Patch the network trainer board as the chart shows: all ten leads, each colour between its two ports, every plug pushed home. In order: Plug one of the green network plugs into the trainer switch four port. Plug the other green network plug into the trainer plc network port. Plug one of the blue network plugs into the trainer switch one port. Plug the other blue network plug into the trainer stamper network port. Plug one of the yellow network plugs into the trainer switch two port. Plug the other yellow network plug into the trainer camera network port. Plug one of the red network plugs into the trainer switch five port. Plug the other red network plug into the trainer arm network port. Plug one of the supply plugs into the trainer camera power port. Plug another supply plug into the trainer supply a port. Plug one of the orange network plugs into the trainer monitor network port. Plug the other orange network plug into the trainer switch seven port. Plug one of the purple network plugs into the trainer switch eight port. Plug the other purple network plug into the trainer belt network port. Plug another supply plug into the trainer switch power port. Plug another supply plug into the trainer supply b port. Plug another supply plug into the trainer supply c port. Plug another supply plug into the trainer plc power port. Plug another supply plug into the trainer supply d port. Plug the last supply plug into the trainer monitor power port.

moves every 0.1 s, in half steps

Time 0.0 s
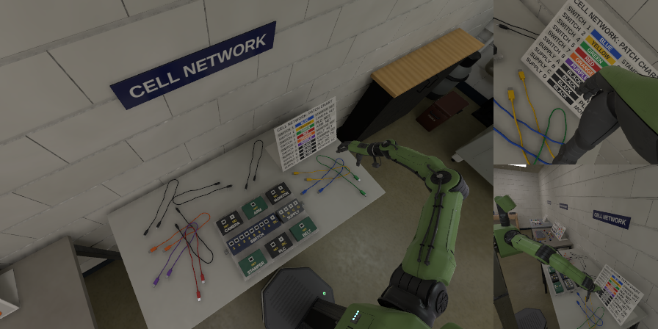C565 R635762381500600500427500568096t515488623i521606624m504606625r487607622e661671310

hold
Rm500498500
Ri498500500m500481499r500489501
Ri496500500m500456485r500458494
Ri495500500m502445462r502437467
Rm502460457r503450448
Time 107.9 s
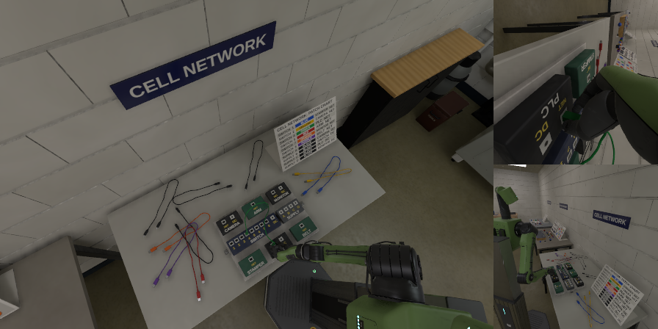C565 R540800281457564563424511436007t520534624i515567626m507545562r490543556e642730260

Rt497495500i500497500m500498507r500499505
Rt496496500r500499505
Rr500499505
Ri500499499m500500502r500499504
Rm500500502r500499503
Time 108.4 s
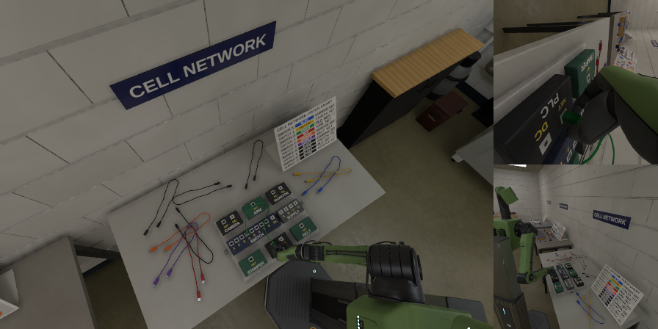C565 R540800281456564563424511436009t516530624i515565626m507543569r490541564e642730260

Rm500500502
Rm500500502
R502498499i500499500m499500502
R506488491m499500502
R511476484i500498500
R511460481497500500500
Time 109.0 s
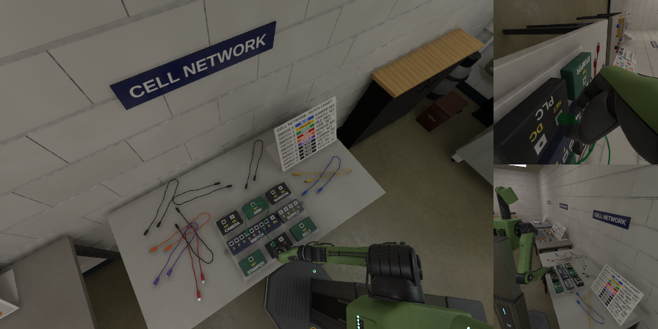C565 R542796278456565563424510436009t516530624i515564625m506543572r490540565e644729259

R512446483496500501500i500499500m500501501
R510432487494500502500t499500500r500500501
R508422491491502502500t499496500i500504500m500500501
R506428508485502504500t499495500i499505500m500500501
R501444524479502506500i500504500
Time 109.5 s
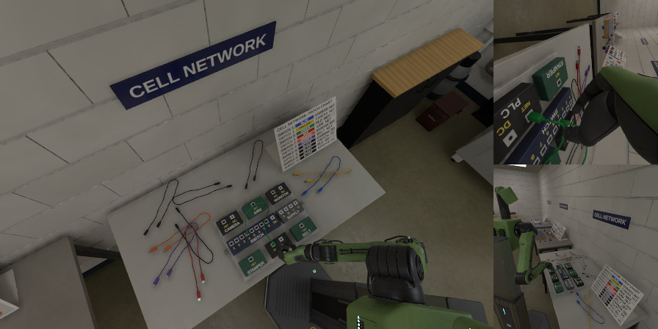C565 R544778277456569557423502437015t515526624i515567625m506544574r490540566e652722265

R495466539476502505500
R490486546475500504500i500501500
R484494548475500504500
R482496546474500502500
R481496547473498501500
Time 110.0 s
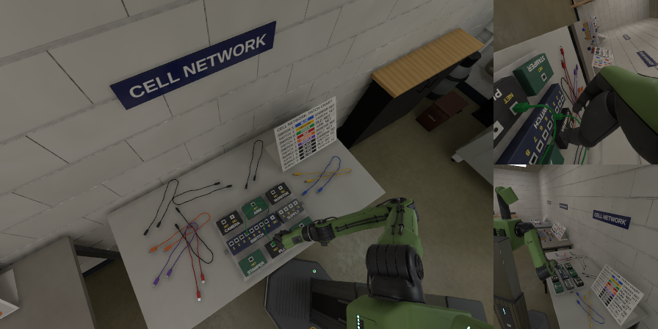C565 R541775289453580538423485438016t515525624i515569625m506544574r490540566e647710298

R481496550472498499500
R480496556469498499500
R480496563466500496500
R484496568467500493500
R489492571467500493500
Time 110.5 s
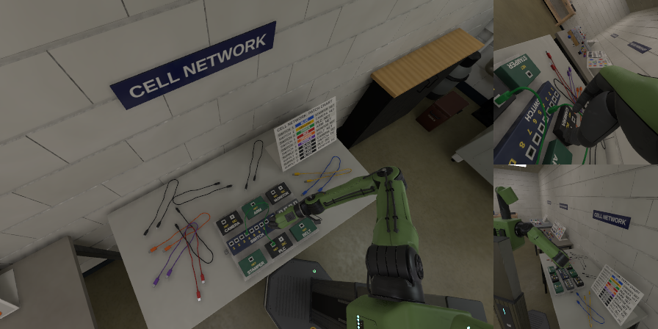C565 R536774305456589511423470444016t515525624i515569625m506544574r490540566e632693322

R493488576466500491500
R498484580466502488500
R504478580466502488500
R509470581466502488500
R514462580467504487500
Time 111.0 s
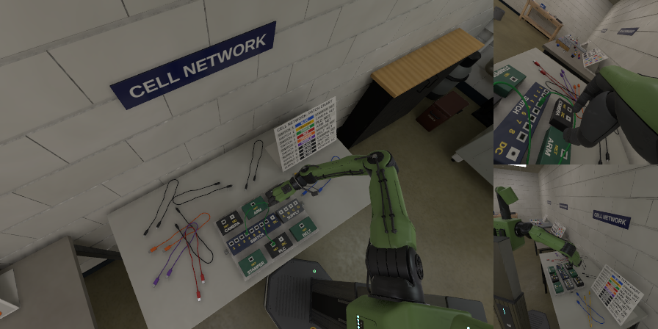C565 R537767326466592482419462456016t515525624i515569625m506544574r490540566e620681332

R515454579467506487500
R518452572470506488500
R519456558476504488500
R513474533487502493500
R504492509
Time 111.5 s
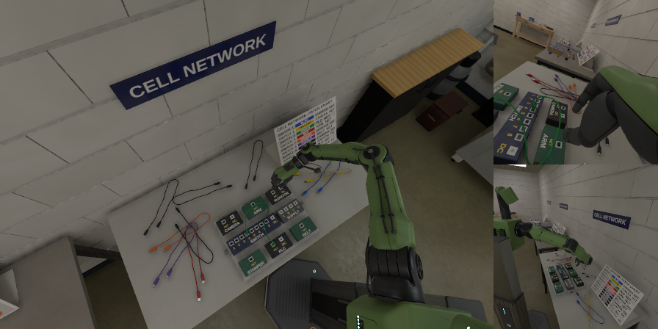C565 R542757340474590464414462467016t515525624i515569625m506544574r490540566e614675335

hold
hold
hold
R500500500 B500500499
B500500490
B500500475
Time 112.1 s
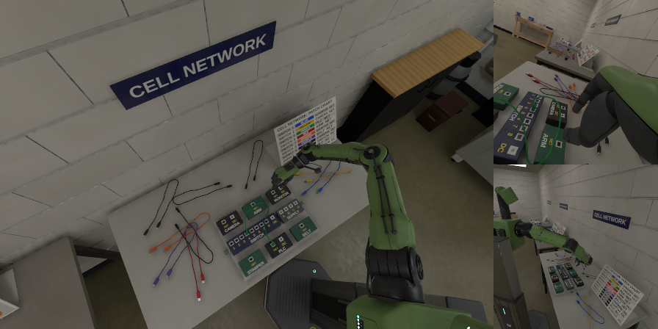C565 R543757341474590464413462468016t515525624i515569625m506544574r490540566e615675335

B500500457
R506500501 B500500444
B500500437
B500500435
B500500439
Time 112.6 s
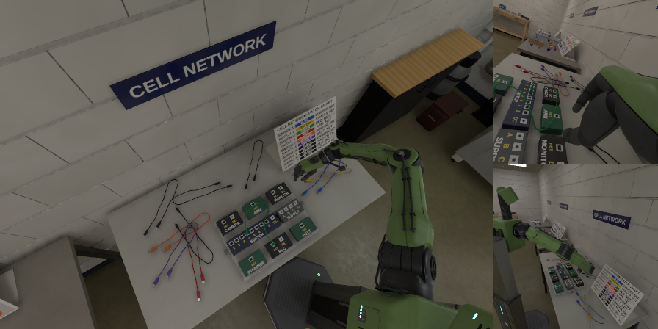C565 R572758351467590471409462486016t515525624i515569625m506544574r490540566e641675330

B500500448
B500500462
B500500479
R496500499
R494498498500500500500
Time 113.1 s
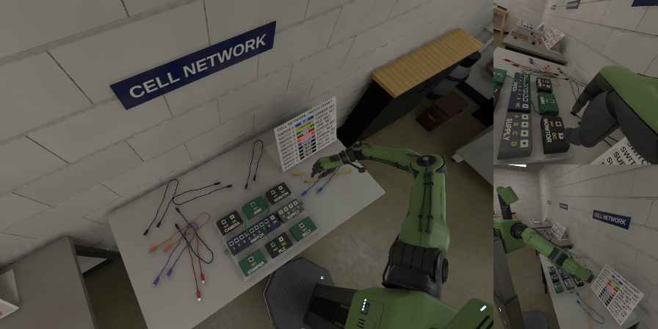C565 R589757354463590475408461498016t515525624i515569625m506544574r490540566e655676325

R496498499
hold
hold
hold
R500502500
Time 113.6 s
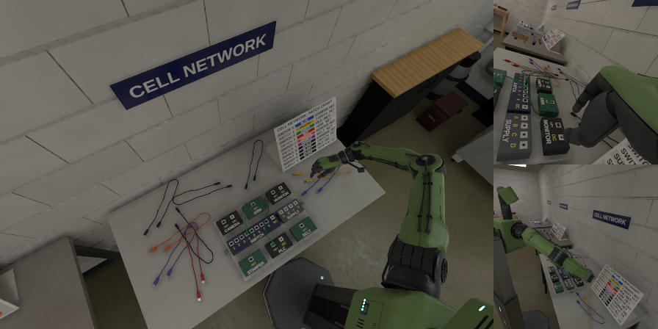C565 R589757354463589475408461497016t515525624i515569625m506544574r490540566e655675325

R498510499e500512500
R498524499e500524500
R500536500e500536500
R500544500e501542498
R499554502e502548497
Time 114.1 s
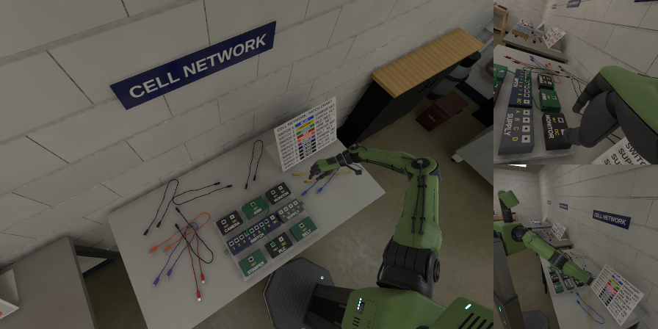C565 R589765354463590475408461497016t515525624i515569625m506544574r490540566e655683325

R499556502e504548498
R500548500e501546498
R499546502e500544500
R499546502e500544500
R499548502e501544498
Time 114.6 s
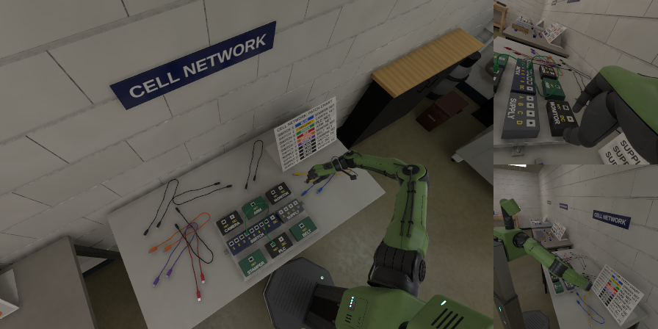C565 R589778354463590476408462498016t515525624i515569625m506544574r490540566e655696325

R499546502e500544500
R499548502e500544500
R499548502e500544500
R497548501e501544498
R497546501e500544500
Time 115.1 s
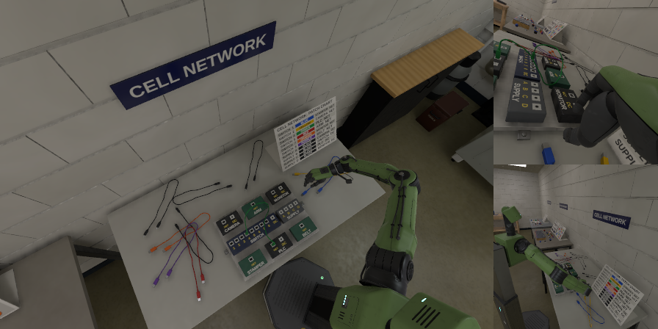C565 R589791354463590476408462498016t515525624i515569625m506544574r490540566e655708325

R499546502e500544500
R499542502e499542502
R499534502e496540502
R499520502e498526503
hold
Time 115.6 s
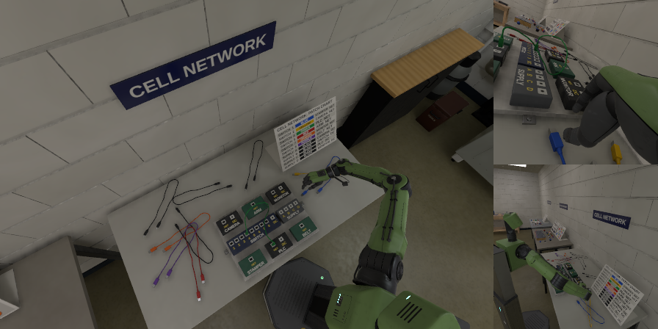C565 R589800354463589475408461497016t515525624i515569625m506544574r490540566e655719325

hold
R499500497
hold
hold
R510496507487508498500
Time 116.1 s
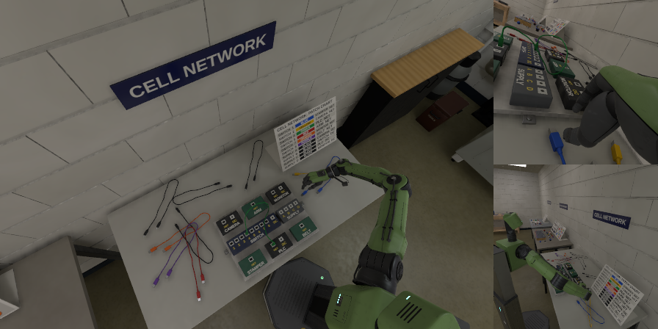C565 R588800354463590475408461497016t515525624i515569625m506544574r490540566e655719325

R520492513476516496500
R522494514474520495500
R518498512474520495500
R516502508473522497500
R513504506474522495500
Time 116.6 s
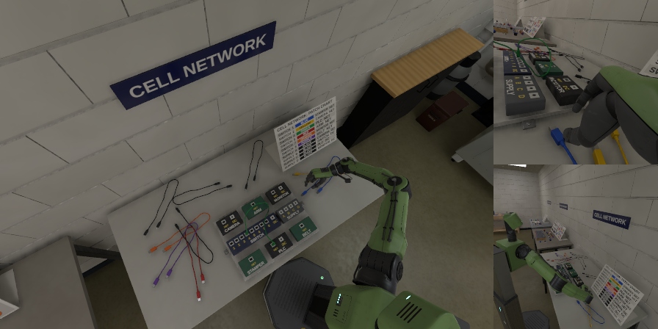C565 R593799357461583461408467523016t515525624i515569625m506544574r490540566e656721324

R512506503474522495500
R512508503474522495500
R511508505474522495500
R511508505474522495500
R511510505474522495500
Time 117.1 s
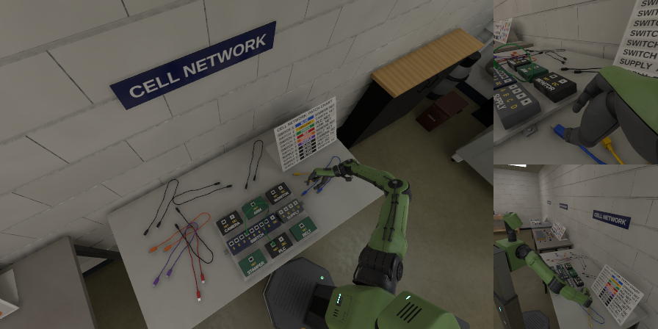C565 R596801357455574450415480548016t515525624i515569625m506544574r490540566e658724322

R511510505474522495500
R512510503474522495500
R512510503474522495500
R512510503476522496500
R511510505478520497500
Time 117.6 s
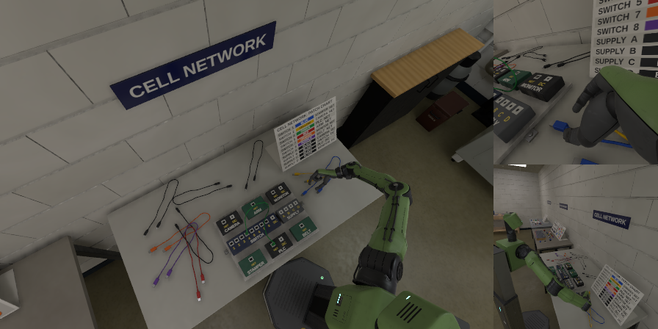C565 R599803358447563444426498568016t515525624i515569625m506544574r490540566e660727320

R506506502485512497500
hold
hold
hold
R487508494502502501500
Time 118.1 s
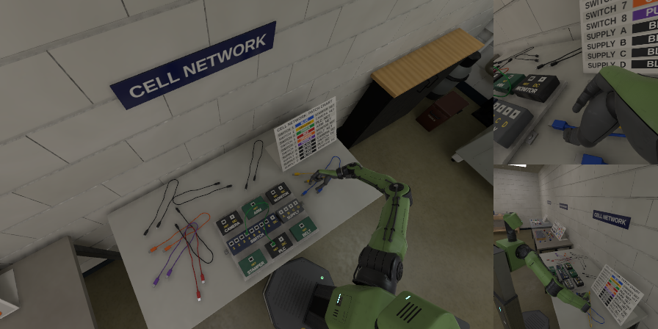C565 R600804359444560443430503572016t515525624i515569625m506544574r490540566e660727319

R476516489503504499500
R472520484503504499500
R470520483506504499500
R472518484506504499500
R477518487504504498500
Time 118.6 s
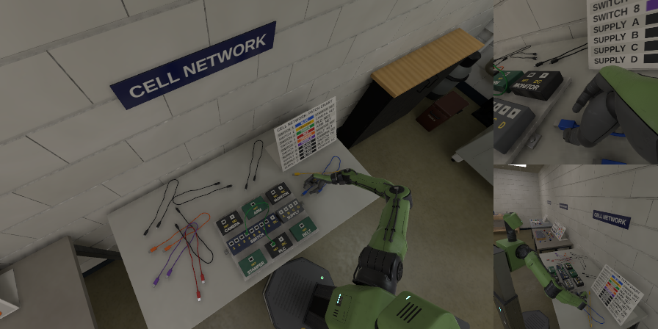C565 R592809354442563448433501575016t515525624i515569625m506544574r490540566e661730317

R485518490504506498500
R490518493504506498500
R494514494504506498500
R496512495502504497500
hold
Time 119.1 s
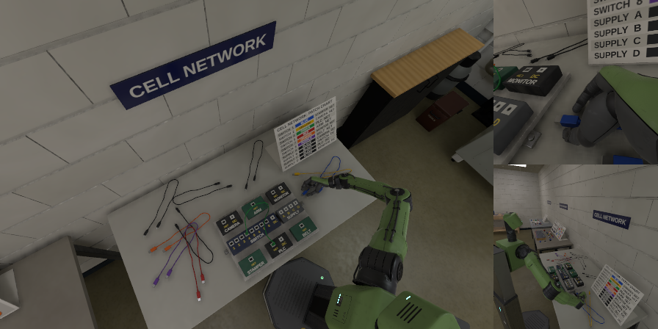C565 R590813353441566452437500578016t516525624i515568625m506544574r490540566e662732315

hold
hold
Rt499505500i500495500
hold
Rt499505500i500495500
Rt499505500i500495500
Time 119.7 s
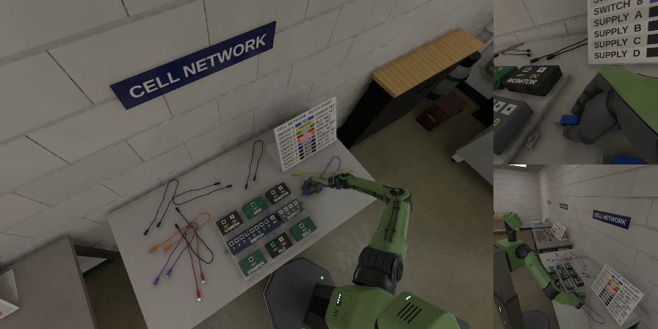C565 R590813353442566453437500578010t516529625i516565626m506544574r490540566e662732315

Ri500494500
Rt499505500i500494500
Rt498505500i500493500
Rt499501499i500497499
Rt499507497i501492497m500500499r500500499
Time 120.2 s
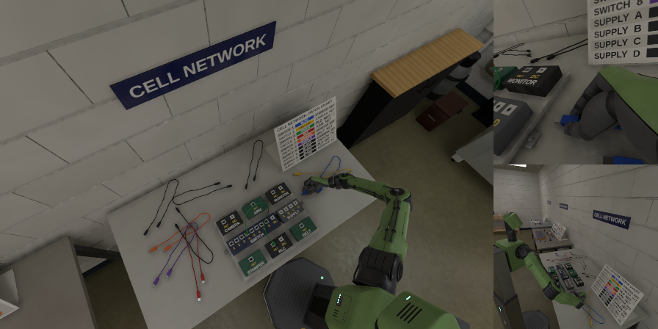C565 R590813353441566453437500578004t516532625i516559627m506544574r490540566e662732315

Rt500514495i502486494m500500497r500500497
Rt501519493i503483493
Rt501518494m500500497r500500497
Rm500500497r500500497
Rt500512496i502489496m500500497
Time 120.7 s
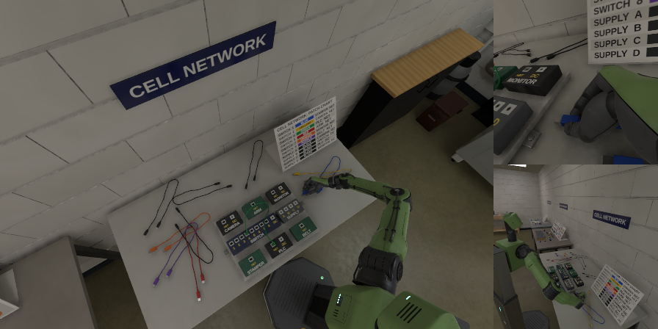C565 R590813353442566453437500578003t517533624i516558625m506544570r490540562e662732315

Rt499507498i501494498m500500497r500500497
Rt499508498m500500497
Ri500492498m500500497r500501497
R500496500499498502500t500511497i501489496m500500497
R499486502496494502500t500515495i502485494
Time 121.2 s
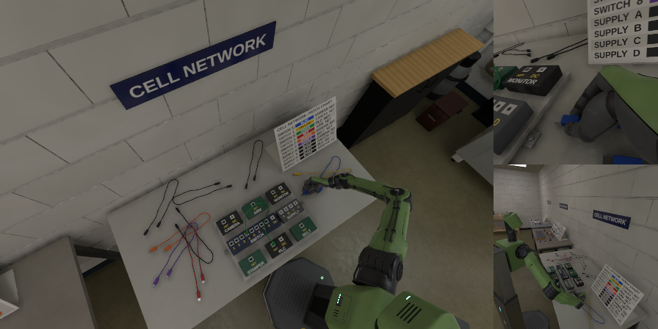C565 R590813353442566452437500578003t516533624i516559626m506544565r490541557e662732315

R498472503493490503500m500501498r500501499
R498460503491486503500i502487495m500501498
R500452507487486506500r500501499
R506446520487490508500r500501499
R510442535487494508500
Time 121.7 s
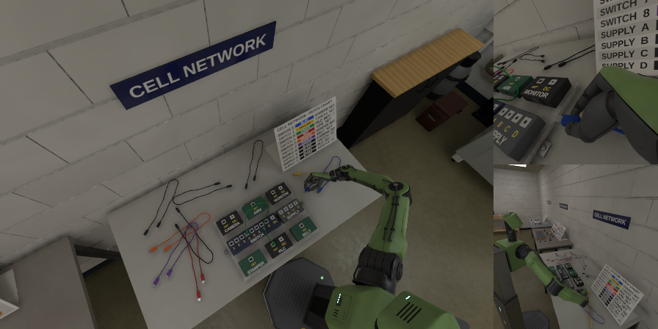C565 R591802355444558441429504570003t515534624i516558625m506545563r490543556e659726320

R514434545486498510500t502514496
R519428548485500512500t502515495i503485494
R524420551485500512500t502518494i503482493
R526414551486500510500t502522492i504479491
R526410548486500510500t502524490i504477489
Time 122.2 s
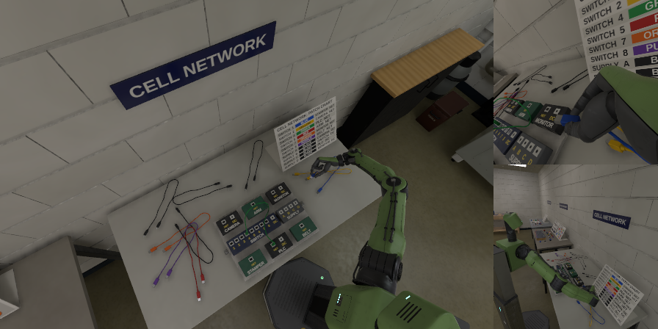C565 R596781369440544433428506569003t516534624i516558625m506545563r490543556e654722325

R526408544488502511500t503527489i505474488
R527408539488502511500t503530487i505471486
R527406535490502512500t504529487
R527404532492502512500
R527402528494502513500
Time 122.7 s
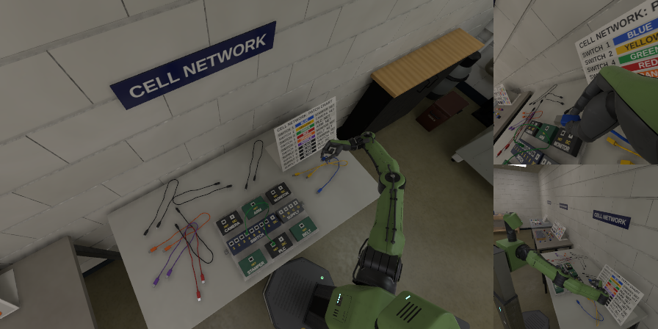C565 R604755380435532431429506570002t516535624i516558625m506545563r490543556e650717328

R528402523496502514500
R527400518499502516500
R527400513502500516500
R526398508502500516500
R527398503503500517500
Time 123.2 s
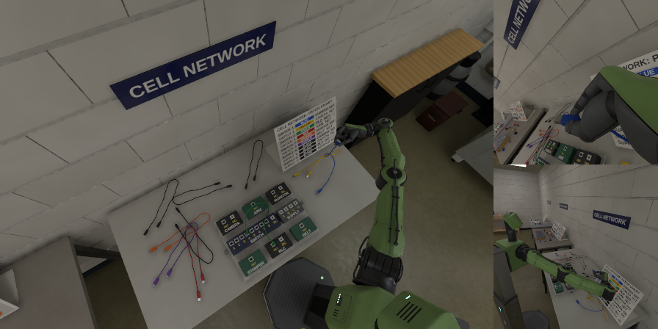C565 R611727385430522432430497571002t516535624i516558625m506545563r490543556e646711331

R525398502508500517500
R523398498511502517500e494466506
R521396497511502517500
R518394495512502518500t504526489i505473487
R516398494512504518500t503521492i504477490
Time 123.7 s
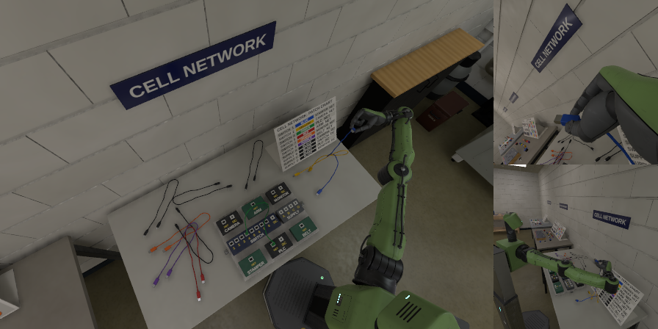C565 R617699385426518436433479571002t516535624i516558625m506545563r490543556e644701332

R515392495513504516500t504524490i505474488
R513394494515506514500t504527488i506472486
R513394492516508515500t503529487i506471485
R515394488517508514500
R516394487518510512500
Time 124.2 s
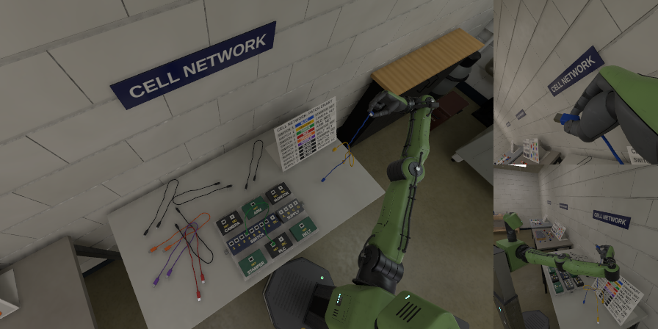C565 R621669383420516443442460571002t518535624i516558625m506545563r490543556e647688330

R516400487518510512500
R515410484517510511500
R514426483514510507500
R512442486511508505500
R508458491507506504500
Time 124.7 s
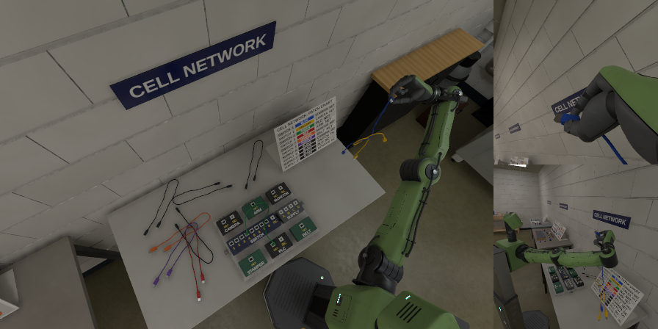C565 R625647379413518453452445568002t518535624i516558625m506545563r490543556e650678325

R503482495
hold
hold
hold
R498500499502500501500t501528487i506471485
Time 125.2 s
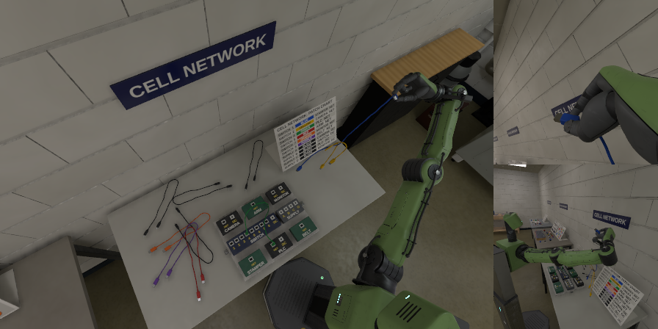C565 R626645379413517454453444568002t518535624i516558625m506545563r490543556e651677325

hold
hold
hold
hold
hold
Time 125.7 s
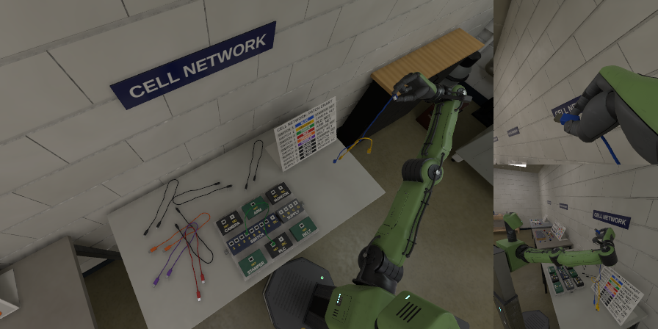C565 R626645379413517454453443568002t518535624i516558625m506545563r490543556e651677325

hold
hold
hold
hold
hold
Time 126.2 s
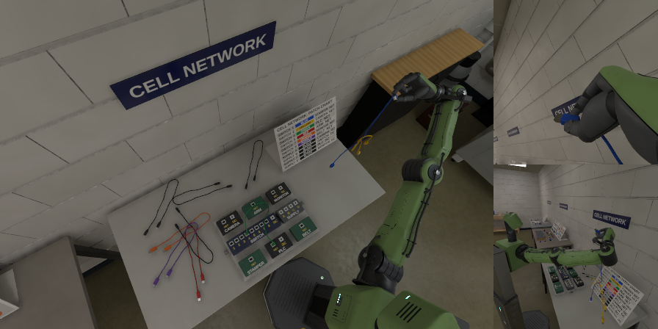C565 R626645379413517454453443568002t518535624i516558625m506545563r490543556e651677325

hold
hold
Rt500528488
hold
hold
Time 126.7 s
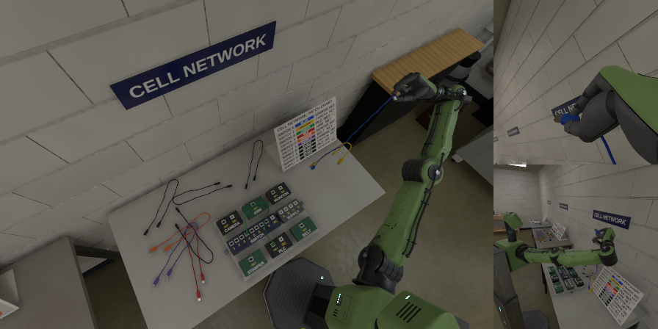C565 R626645379413517454453444568002t517535624i516558625m506545563r490543556e651677325

hold
hold
hold
hold
hold
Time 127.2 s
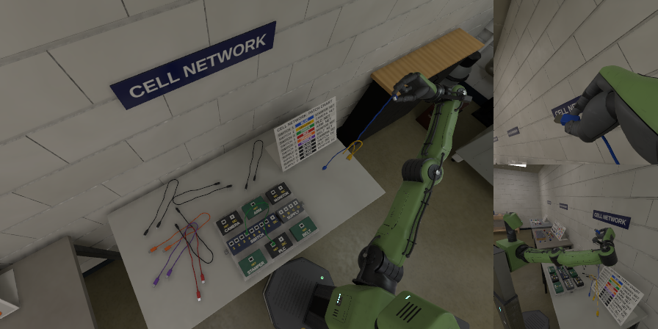C565 R626645379413517454453443568002t516534624i516558625m506545563r490543556e651677325

hold
hold
hold
hold
hold
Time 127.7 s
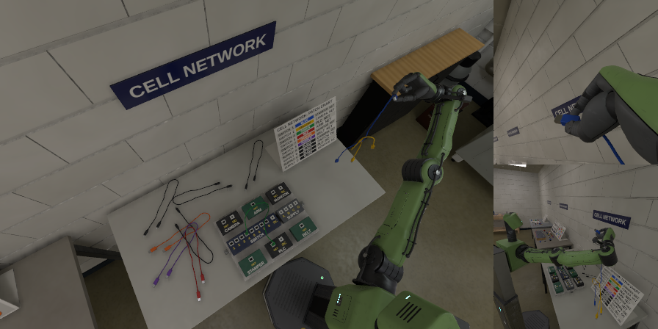C565 R626645379413517454453443568002t516534624i516558625m506545563r490543556e651677325

hold
hold
hold
hold
hold
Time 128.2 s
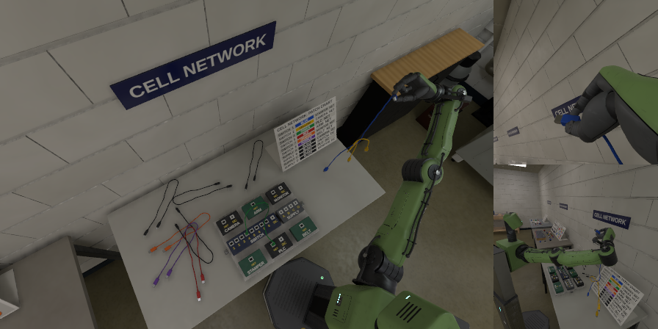C565 R626645379413517454453443568002t516534624i516558625m506545563r490543556e651677325

hold
hold
hold
hold
hold
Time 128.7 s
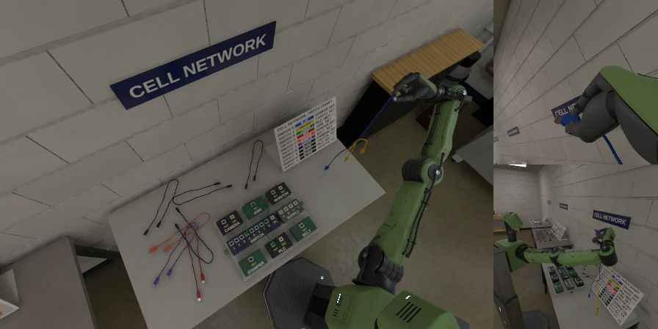C565 R626645379413517454453443568002t515534624i516558625m506545563r490543556e651677325

Rt503529487
hold
hold
hold
hold
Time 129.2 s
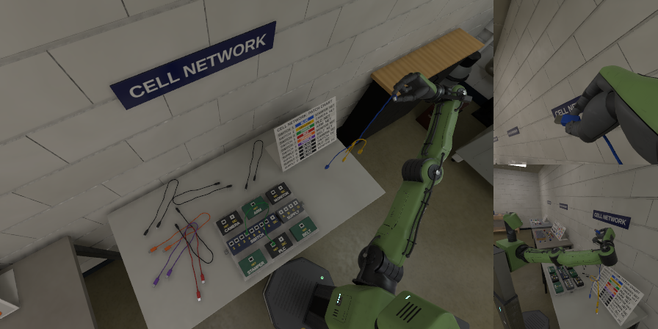C565 R626645379413517454453443568002t515534624i516558625m506545563r490543556e651677325

hold
hold
hold
hold
hold
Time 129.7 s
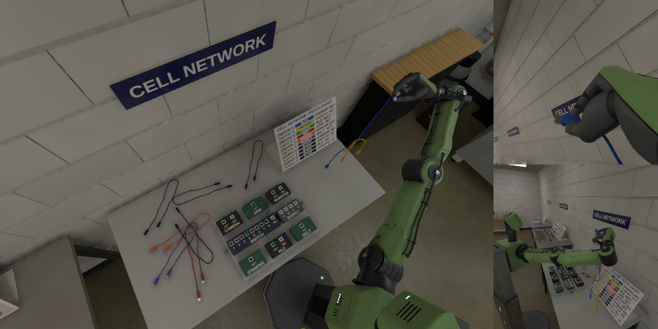C565 R626645379413517454453443568002t515534624i516558625m506545563r490543556e651677325

hold
hold
hold
hold
Rt504529487
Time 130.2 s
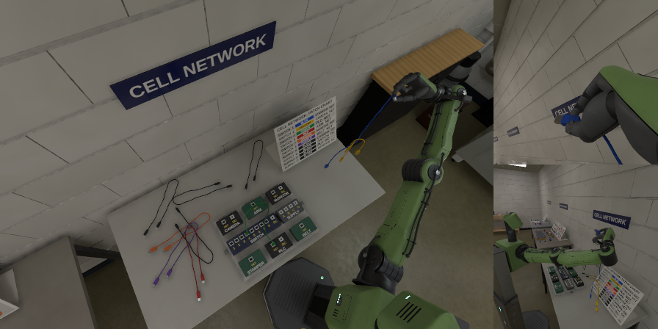C565 R626645379413517454453443568002t515534624i516558625m506545563r490543556e651677325

hold
hold
hold
hold
hold
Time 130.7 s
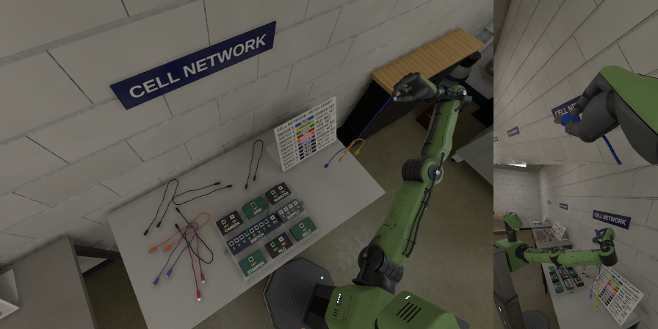C565 R626645379413517454453443568002t516534624i516558625m506545563r490543556e651677325

hold
hold
hold
hold
hold
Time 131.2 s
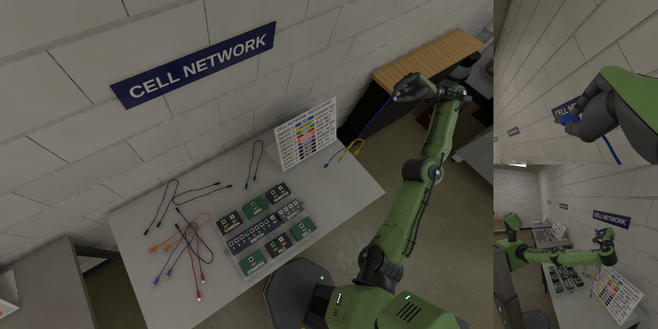C565 R626645379413517454453443568002t516534624i516558625m506545563r490543556e651677325

hold
hold
hold
hold
hold
